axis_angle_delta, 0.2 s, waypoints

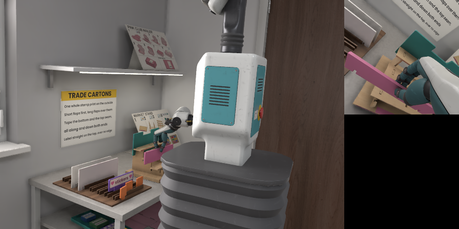R 445 -510 158, 3 0 -100, 99 -13 3, 1, tips 15 39 124, 24 55 125, 6 54 126, -10 43 56, -22 42 51. Base. Camera -242 906 575, 40 -90 -15, -91 -41 6

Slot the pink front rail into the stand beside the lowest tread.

position: -1.8 -5.0 -0.7; rotation: -0.16 -0.14 0.98 2.1; gripper: 0.0; thumb: 0.1 1.7 -0.6; index: -0.2 -0.9 -0.4; middle: -0.1 -0.8 -0.4; ring: 0.0 0.0 0.0; little: 0.1 0.0 0.0
